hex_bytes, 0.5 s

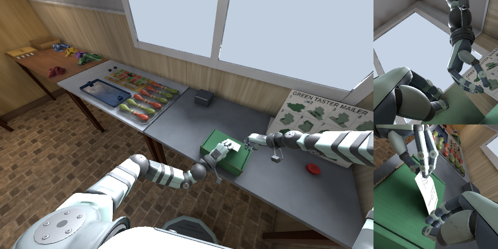R 307 571 335, -9 100 0, -67 -6 74, 3, tips 12 31 104, 18 47 106, 4 47 105, -11 47 102. L 215 553 333, 74 37 57, -28 93 -23, 0, tips 13 -33 104, 18 -42 105, 3 -41 105, -10 -38 102. Base. Camera 696, 0 76 65, 100 0 0

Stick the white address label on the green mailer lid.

800800800800800800F7080080080080080080080080080080080080082C95C7EB800800800FFF800800800800800800800800800800800800800800800
